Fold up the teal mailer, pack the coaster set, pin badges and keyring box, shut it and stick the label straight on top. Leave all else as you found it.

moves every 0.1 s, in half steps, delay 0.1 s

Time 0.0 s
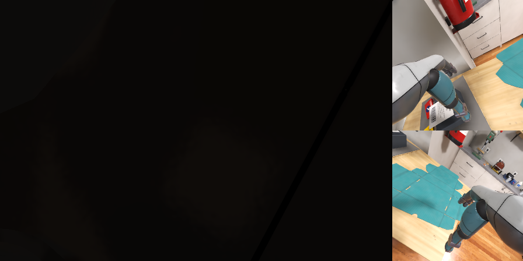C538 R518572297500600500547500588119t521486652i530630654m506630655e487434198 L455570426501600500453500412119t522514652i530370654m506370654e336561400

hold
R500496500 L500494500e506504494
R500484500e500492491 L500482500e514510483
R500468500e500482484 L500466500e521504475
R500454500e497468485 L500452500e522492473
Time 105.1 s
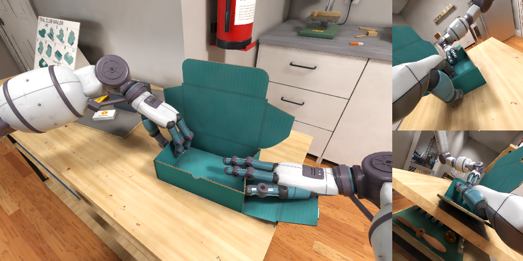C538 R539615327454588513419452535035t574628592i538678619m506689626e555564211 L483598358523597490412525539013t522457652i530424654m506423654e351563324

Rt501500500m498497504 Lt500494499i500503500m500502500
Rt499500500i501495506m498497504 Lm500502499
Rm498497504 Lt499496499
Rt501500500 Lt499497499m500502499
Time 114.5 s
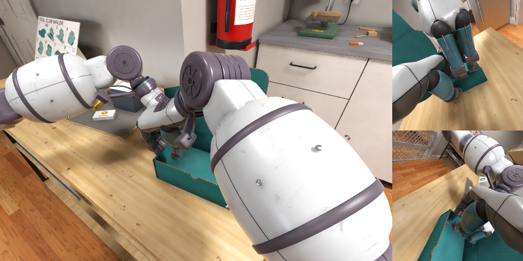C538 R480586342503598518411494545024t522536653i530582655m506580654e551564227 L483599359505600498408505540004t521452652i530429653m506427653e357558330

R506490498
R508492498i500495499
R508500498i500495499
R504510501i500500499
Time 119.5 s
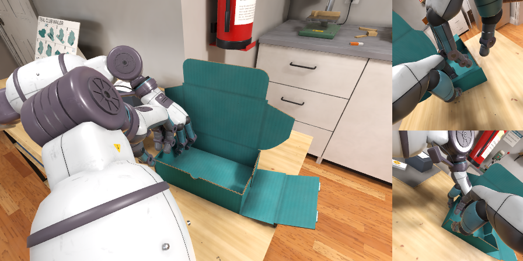C538 R475583337505599511542488590024t522536653i530580655m506581654e506590219 L483599359504600498408505540004t521452652i530429653m506427653e357558330

hold
hold
hold
R501510502498498501500
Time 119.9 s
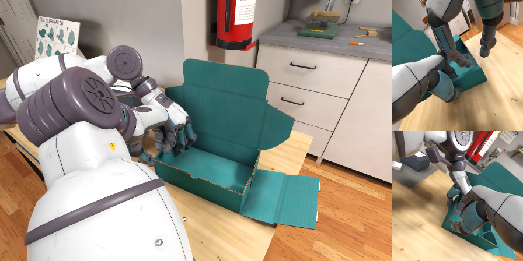C538 R475583337506599511545487588024t522536653i530580655m506581654e506590219 L483599359504600498408505540004t521452652i530429653m506427653e357558330

R499518502
R499520502
R501518502
R502516501
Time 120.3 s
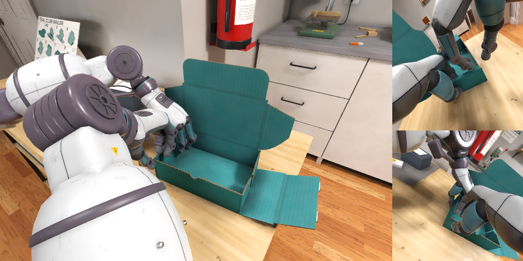C538 R474585337506599511544488589024t522536653i530580655m506581654e506590218 L483599359504600498408505540004t521452652i530429653m506427653e357558330

R502520501
R501524502
R500526500e507500494
Re507500494
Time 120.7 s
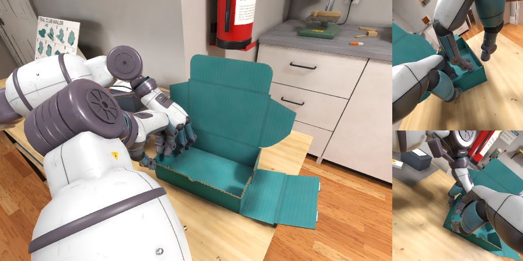C538 R474586338506599513544486589024t522536653i530579654m506581654e506590217 L483599359504600499408504540004t521452652i530429653m506427653e357558330

hold
hold
R501530502i500501501
R501534502
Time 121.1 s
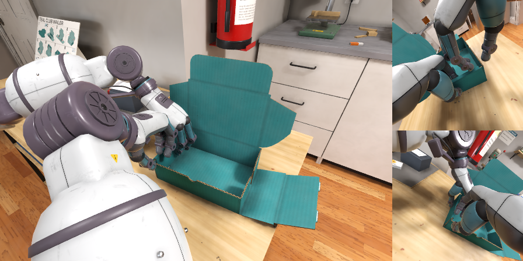C538 R474586338506599514544485588024t522536653i530580654m506581654e507590217 L483599359504600499408504540004t521452652i530429653m506427653e357558330

Ri500501502 Lt502480492i500514494
hold
hold
Ri500502502
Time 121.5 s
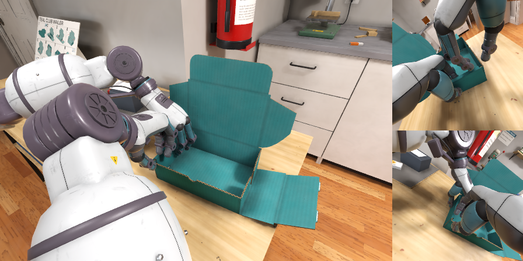C538 R474586338506599515544484588024t522536653i529579654m506581654e507590216 L483599359504600499408504540004t521452651i530429653m506426654e357558330

L501510502501502502500
R501536502i501503501 L502512501503502512500
R502538501 L506514500508500521500
Ri501504501 L508516498510500526500
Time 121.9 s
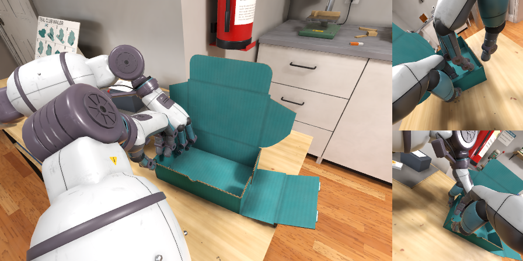C538 R474586338506599515544484588024t522536653i529579655m506581654e507590216 L483599359499600501408499540004t521451651i530428653m506426654e358558331

L506518498510500528500
L504520501510500528500
L504522501509500524500
Ri501504501 L501520502504500515500
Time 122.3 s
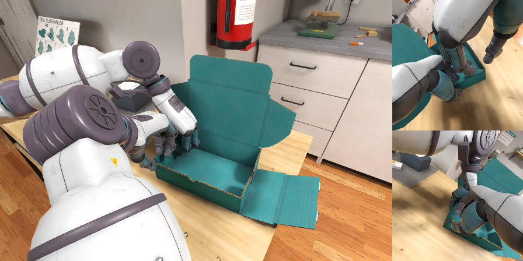C538 R475586337506599515544484588024t522536653i530579655m506581654e507590216 L484599359482598509410479539005t521453652i530429653m506427653e365554335

L499520502
hold
Lt503477492
R501536502492500500500t499502500i500502501m500499500
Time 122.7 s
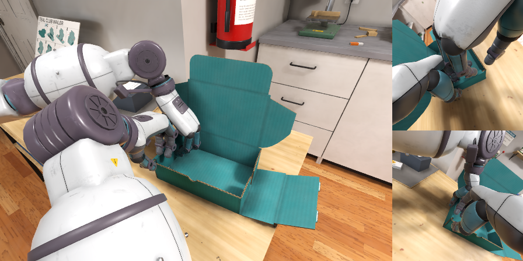C538 R475586337506599515544484588024t522536653i530580654m506581654e507590216 L484600359478597511411476539005t521454652i530430652m506428653e368553337

R501538502503500495500t499504500i500498501m500496500
R498540501514500490500i500497501m500496500
R498540499519500486500t500502500i500498501
R500538500521500486500t500503499i500501500m500499500
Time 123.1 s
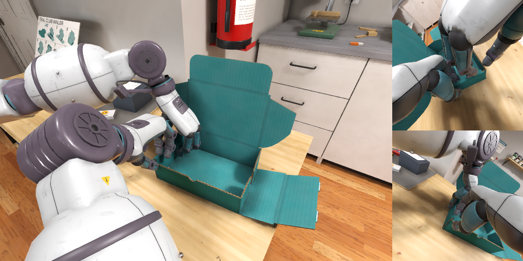C538 R475587337511596525544473586018t521539653i530578654m506577654e508591211 L484600359478597511411476539005t521454652i530430652m506428653e368553337

R501538502519500486500t501507498i500498499m500499499e514500452
R501536504517500487500
R504532507514500490500
R504530507509500493500
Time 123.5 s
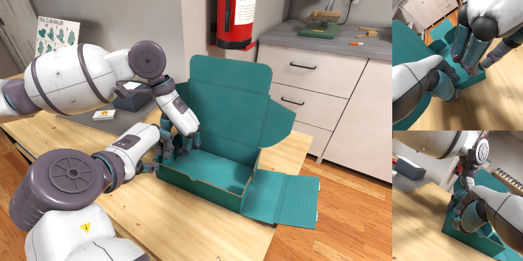C538 R474588337520588542540453579014t521543652i530578653m506576653e510591201 L484600359478597511411476539005t521454652i530430652m506428653e368554337

hold
R505526509498500499500
hold
R504526507494500500500
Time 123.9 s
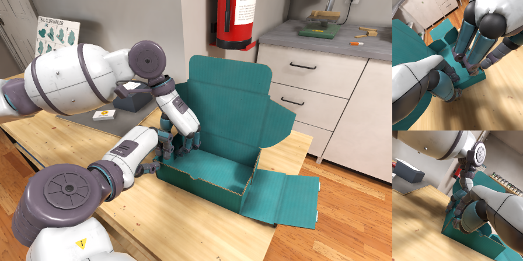C538 R474589337522585547539448576012t521544652i530577653m506576653e510591197 L484600359478597511411476539005t521454652i530430652m506428653e368553337

R504524507
R504514507492500502500 Lt503476491i499512496m501505499
R504500505490500503500t500501500
R508478498487500504500
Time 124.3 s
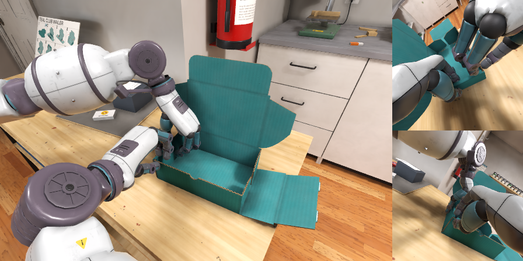C538 R474589337522586546539450577011t522545652i530577653m506576653e510591197 L484600359478597511411476539005t521454652i530430653m506428653e368553337

R515454487485500504500e513494525 Lm500506498
R537444475487488506500e555480505
R561456466491474505500t500502499i500499500m500499500e598462470
R570478470495470504500t500496501i500502501m500500501e599460445
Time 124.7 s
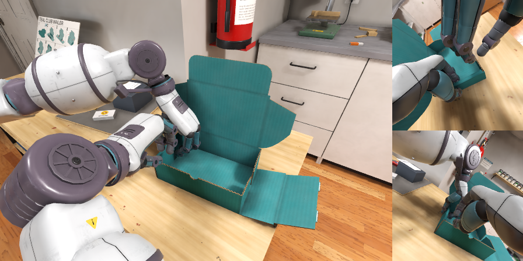C538 R479580333517590539535457583010t522546652i530576653m506576653e514590201 L484600359478597510411476539005t521454652i530430653m506428653e368553337

R544492486499482502500i500499501m500499501e553476460
R514502498m500499501e514492484
Rt501507498i500496499m500498499e501500498
Rt500498500i500501500m500499500
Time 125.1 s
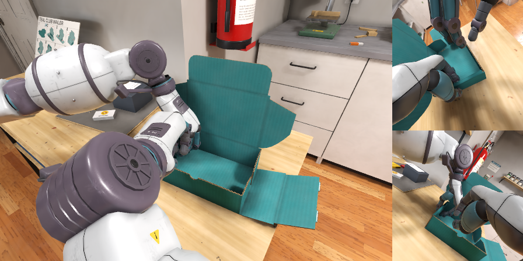C538 R487577330511591540526459587012t522542653i530575654m506575654e527584193 L484600359478597510411476539005t521454652i530430653m506428653e368553337

Rt500501500i500499500
Rt500505499i500496499m500497499
Rt501514496i500490497m500495498
R501502502 L501502502500500500500
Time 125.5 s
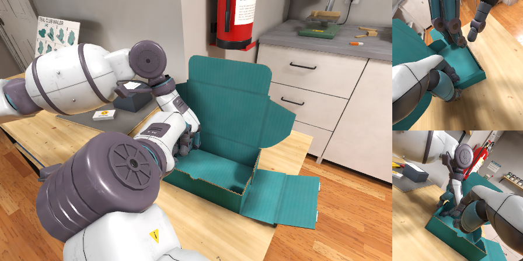C538 R487578330511591540527459587005t522547652i530572653m506573654e527584193 L484600359478597510411476539005t521454652i530430653m506428653e368553337

hold
Ri500496499 L501504502
hold
hold
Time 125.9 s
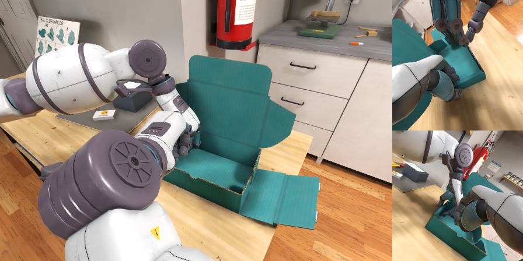C538 R487578330512591540527459587000t522553650i530568652m506569652e527584194 L484599359478597510411476539005t521454652i530430653m506427653e368553337

R515502496500492500500t499488503i500506502m500505502
R532500489502482499500
R544498486502478501500
R545498483501478502500 Lt503477491
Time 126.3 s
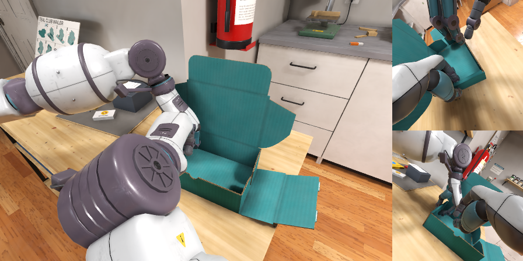C538 R491577329509591541519458589009t521544652i530573654m506574654e533581190 L484599359478597510411476539005t521454652i530430653m506427653e368553337

R548498484501476502500t500499501
R554496485502472501500e602412450
R560498483503470503500
R563496482503470503500
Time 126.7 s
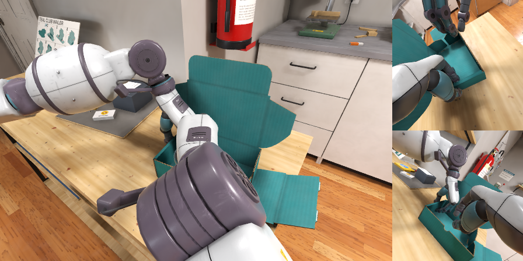C538 R500577326501590543503457590012t521542653i530574654m506574654e551567181 L484599359478597510411476539005t521454652i530430653m506427653e368553337

R562498483501470502500
R562498484501470502500
R563498486501470502500
R560498485503470503500
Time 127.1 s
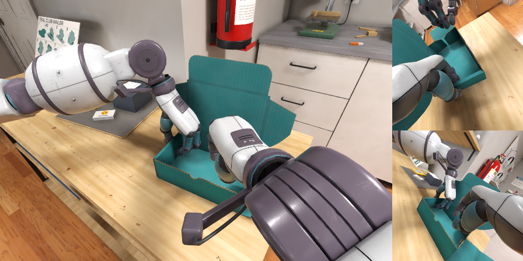C538 R512576322492590543484457589012t521542653i530574654m506574654e570545173 L484599359478597510411476539005t521454652i530430653m506427653e368553337

R556500486503474503500
R552502487501478502500e545402498
R545504489501480502500e535418505
R538504493501484502500
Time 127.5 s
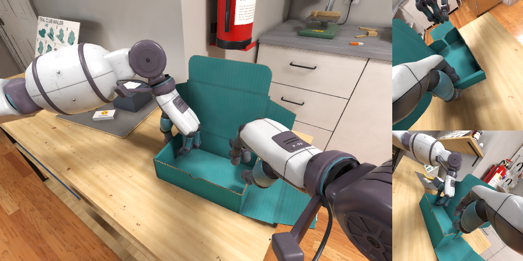C538 R523576319483589542469455584012t521542653i530574654m506574654e582522171 L484599359478597510411476539005t521454652i530430653m506427653e368553337

R534504495501488502500
R529502494498488501500e512466505
R529504494498488501500e503488497
R533506493501484502500e493514490
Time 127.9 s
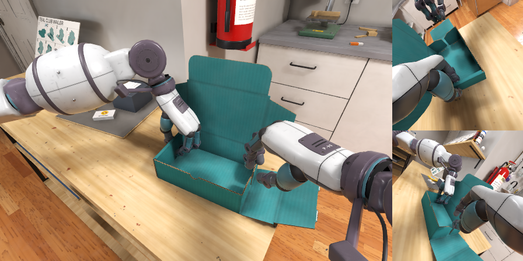C538 R530577318479589540461455580012t521542653i530574654m506574654e586510172 L484599359478597510411476539005t521454652i530430653m506427653e368553337

R545508491501480502500e488530487
R551510490502478501500e484540488
R557512490502476499500
R561514489502474499500
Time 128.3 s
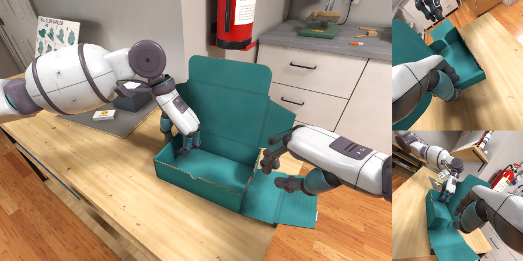C538 R537578316474589538452454575012t521542653i530574654m506574654e584515170 L484599359478597510411476539005t521454652i530430653m506427653e368554337

R563516488501472502500
R563520488501474502500
R563520488500474500500
R561520489499474498500
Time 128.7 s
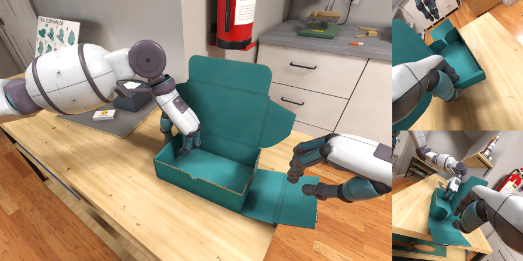C538 R550581313466588534439452563012t521542653i530574654m506574654e582522172 L484599359478597510411476539005t521454652i530430653m506427653e368553337

R560520491500476500500e499518542
R558522492498476501500
R557524490498476499500
R554530491499478498500
